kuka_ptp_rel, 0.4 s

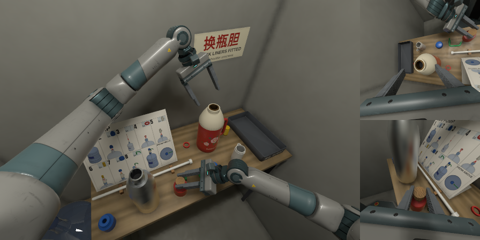R joints 32 37 -69 117 -113 42 -30, 418 44 93, 2 82 -58, 100 -2 0, 40. L joints 73 12 -50 78 -101 95 -89, 694 -47 369, 0 -48 -88, -55 73 -40, 102. Torso joints 887. Base. Camera 137 9 765, 70 8 -71, 12 -99 0

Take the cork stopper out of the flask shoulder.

R: PTP_REL {A1 -0.01, A2 -0.07, A3 -0.04, A4 0.08, A5 -0.53, A6 0.10, A7 0.08}
R: GRIP(69.6)
L: PTP_REL {A1 6.02, A2 -5.89, A3 -7.54, A4 -7.56, A5 -1.66, A6 4.24, A7 -25.02}
L: GRIP(93.3)
